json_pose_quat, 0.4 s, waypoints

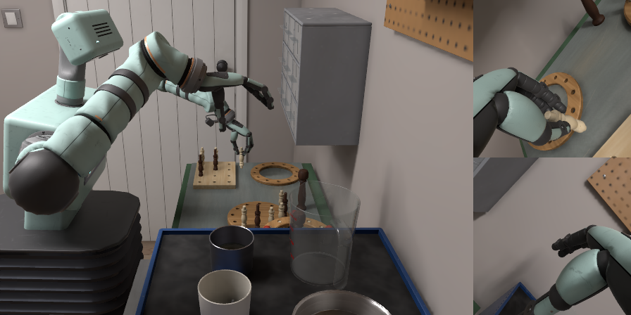R 496 -234 444, 42 8 -90, 89 17 43, 81, tips 13 -10 103, 18 89 104, 3 90 105. L 493 369 120, 0 0 -100, -99 13 0, 9, tips 13 -28 104, 20 -48 105, 5 -50 105. Base. Camera 484 -1071 710, -1 92 -39, 100 1 0
{"right": {"position": [0.496, -0.234, 0.444], "rotation": [0.141, 0.620, 0.752, 0.171], "gripper": 0.081, "thumb": [0.013, -0.010, 0.103], "index": [0.018, 0.089, 0.104], "middle": [0.003, 0.090, 0.105]}, "left": {"position": [0.493, 0.369, 0.120], "rotation": [0.001, 0.658, -0.753, 0.001], "gripper": 0.009, "thumb": [0.013, -0.028, 0.104], "index": [0.020, -0.048, 0.105], "middle": [0.005, -0.050, 0.105]}, "base": [0.000, 0.000, 0.000]}

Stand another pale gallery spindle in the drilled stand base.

{"right": {"position": [0.496, -0.235, 0.444], "rotation": [0.141, 0.620, 0.752, 0.172]}, "left": {"position": [0.532, 0.280, 0.122], "rotation": [0.000, 0.658, -0.753, 0.001], "gripper": 0.000, "thumb": [0.013, -0.037, 0.102], "index": [0.020, -0.044, 0.104], "middle": [0.005, -0.045, 0.103]}}
